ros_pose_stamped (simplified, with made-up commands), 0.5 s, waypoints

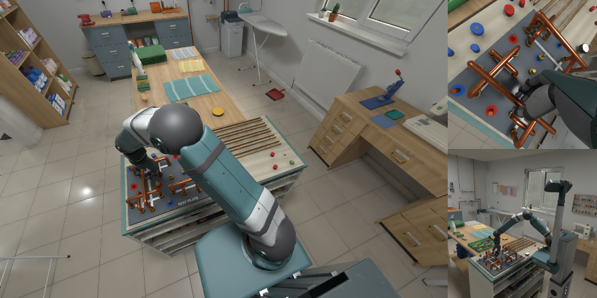R 497 354 119, -1 60 -80, -1 -80 -60, 17, tips 15 31 124, 24 63 125, 6 63 125. Base. Head -21 51. Camera 11 147 792, 58 -22 -78, -35 -94 0
pose: {position: {x: 0.4970, y: 0.3538, z: 0.1186}, orientation: {x: -0.950, y: 0.002, z: 0.005, w: 0.313}}
gripper: {position: 0.0168}
thumb: {thumb_x: 0.0151, thumb_y: 0.0312, thumb_z: 0.1238}
index: {index_x: 0.0242, index_y: 0.0627, index_z: 0.1250}
middle: {middle_x: 0.0064, middle_y: 0.0633, middle_z: 0.1247}
base: {forward: 0.0000, left: 0.0000, turn_left: 0.000}
head: {pan: -0.360, tilt: 0.896}

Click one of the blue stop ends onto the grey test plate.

pose: {position: {x: 0.5013, y: 0.3411, z: 0.2385}, orientation: {x: -0.949, y: -0.014, z: 0.009, w: 0.314}}
gripper: {position: 0.0267}
thumb: {thumb_x: 0.0150, thumb_y: 0.0259, thumb_z: 0.1247}
index: {index_x: 0.0242, index_y: 0.0684, index_z: 0.1249}
middle: {middle_x: 0.0064, middle_y: 0.0676, middle_z: 0.1256}
